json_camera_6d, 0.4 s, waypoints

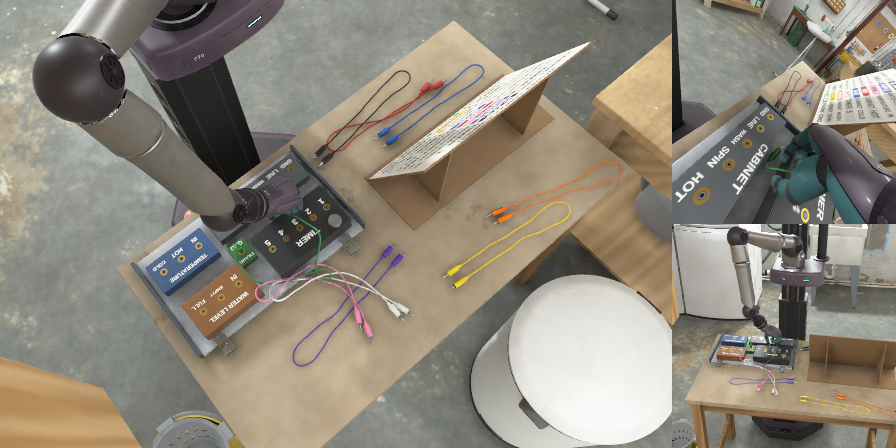R -115 -32 1221, 5 39 92, 68 -68 25, 11, tips 15 29 124, 15 65 125, 7 43 74, -10 40 66, -22 39 59. Base. Camera 1149, -5 -38 -92
{"arm": {"position": [-0.115, -0.032, 1.221], "rotation": [-0.728, -0.619, 0.296, 0.684, -0.684, 0.252], "gripper": 0.011, "thumb": [0.015, 0.029, 0.124], "index": [0.015, 0.065, 0.125], "middle": [0.007, 0.043, 0.074], "ring": [-0.010, 0.040, 0.066], "little": [-0.022, 0.039, 0.059]}, "base": [0.000, 0.000, 0.000]}

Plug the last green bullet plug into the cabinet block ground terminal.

{"arm": {"position": [-0.116, -0.030, 1.225], "rotation": [-0.727, -0.619, 0.297, 0.685, -0.684, 0.253], "gripper": 0.009, "thumb": [0.015, 0.031, 0.124], "index": [0.015, 0.062, 0.125], "middle": [0.007, 0.043, 0.074], "ring": [-0.010, 0.040, 0.066], "little": [-0.021, 0.039, 0.060]}, "base": [0.000, 0.000, 0.000]}
